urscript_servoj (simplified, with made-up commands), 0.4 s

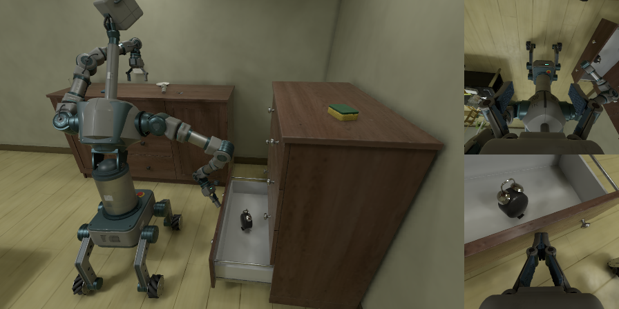R joints 23 70 -58 111 -147 92 -11, 152 -500 289, -45 -56 -69, -87 46 20, 0. L joints 170 1 -124 49 -23 115 -137, 566 31 942, -31 0 -95, 0 -100 0, 96. Torso joints 9. Base. Camera -881 -632 1240, 87 4 -50, 4 -100 -1
right: servoj([0.4093, 1.2183, -1.0101, 1.9348, -2.5576, 1.6028, -0.1886])
right: rq_move(255)
left: servoj([2.9736, 0.0153, -2.1628, 0.8598, -0.4093, 2.0009, -2.3923])
left: rq_move(0)
set_torso([0.009])
set_base([0.000, 0.000, 0.0000])

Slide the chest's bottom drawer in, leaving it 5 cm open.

right: servoj([0.3767, 1.3177, -0.9994, 1.8328, -2.5194, 1.4276, -0.2687])
left: servoj([2.9718, 0.0082, -2.1625, 0.8518, -0.4089, 2.0042, -2.3910])
set_base([0.000, 0.001, 0.0003])
